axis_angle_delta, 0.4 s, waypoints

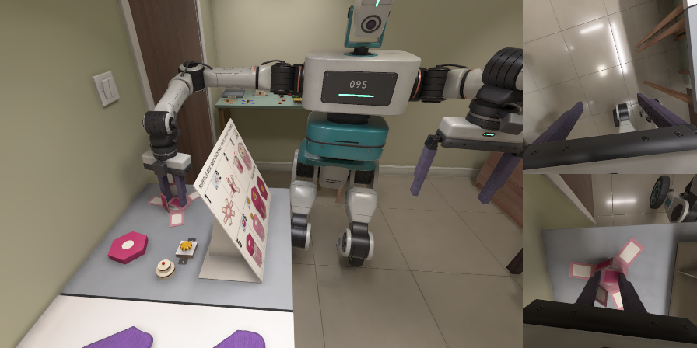R 411 -515 18, 0 -3 -100, 5 100 -3, 41. L 426 199 172, 0 0 -100, 0 -100 0, 128. Base. Camera 943 -115 512, -82 -19 -55, -22 98 -1

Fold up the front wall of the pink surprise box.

right position: 0.0 0.0 -0.5; rotation: -0.91 0.37 -0.18 0.4; gripper: 4.0
left position: 0.0 0.0 0.0; rotation: 0.57 0.81 0.11 0.1
base: 0.0 0.0 0.0
